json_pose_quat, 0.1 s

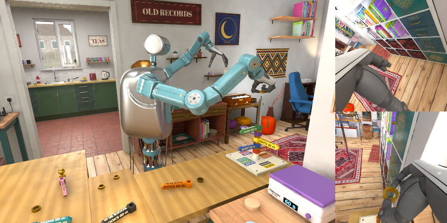R 628 -225 373, -1 54 -84, 100 1 0, 15, tips 17 26 107, 18 67 108, 6 45 63. L 468 229 495, 0 0 -100, -100 0 0, 96, tips 15 12 123, 21 -106 124, 4 -106 125. Base. Camera 278 -1252 559, -12 96 -26, 99 11 -3
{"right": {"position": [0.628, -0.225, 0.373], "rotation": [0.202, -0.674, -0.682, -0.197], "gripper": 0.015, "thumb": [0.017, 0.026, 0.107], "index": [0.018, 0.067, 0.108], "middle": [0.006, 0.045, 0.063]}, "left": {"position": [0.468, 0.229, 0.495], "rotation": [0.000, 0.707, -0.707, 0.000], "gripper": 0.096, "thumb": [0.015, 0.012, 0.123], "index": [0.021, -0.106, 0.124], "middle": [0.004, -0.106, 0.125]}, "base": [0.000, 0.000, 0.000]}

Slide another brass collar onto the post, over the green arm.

{"right": {"position": [0.628, -0.226, 0.373], "rotation": [0.203, -0.676, -0.680, -0.199], "gripper": 0.001, "thumb": [0.016, 0.028, 0.106], "index": [0.018, 0.062, 0.106], "middle": [0.006, 0.045, 0.064]}}
